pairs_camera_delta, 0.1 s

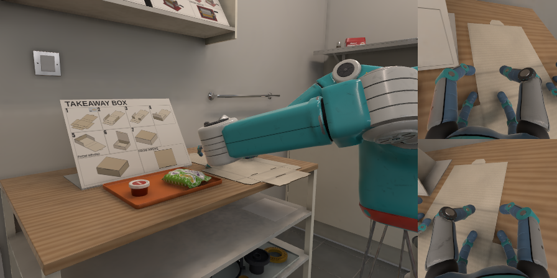R 143 54 1184, -71 57 42, 70 64 32, 59, tips 0 -37 123, 37 0 123, 0 36 123, -37 0 123. L 5 74 1065, -26 51 82, 28 -78 57, 60, tips 0 37 123, 36 0 123, 0 -37 123, -36 0 123. Base. Camera 275, 0 -99 -16

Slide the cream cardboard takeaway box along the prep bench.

R: position x=+20 y=+5 z=-23 rotation rx=-0.2 ry=+0.0 rz=+0.1 grip=+2 thumb thumb_x=+0 thumb_y=+0 thumb_z=-1 index index_x=+0 index_y=+0 index_z=+0 middle middle_x=+0 middle_y=+1 middle_z=+0 ring ring_x=-1 ring_y=+0 ring_z=+0 | L: position x=+25 y=+5 z=-21 rotation rx=+0.0 ry=+0.0 rz=-0.2 grip=+3 thumb thumb_x=+0 thumb_y=-1 thumb_z=+0 index index_x=+1 index_y=+0 index_z=+0 middle middle_x=+0 middle_y=-3 middle_z=+0 ring ring_x=-1 ring_y=+0 ring_z=+0 | base forward=+0 left=+0 turn_left=+0.0
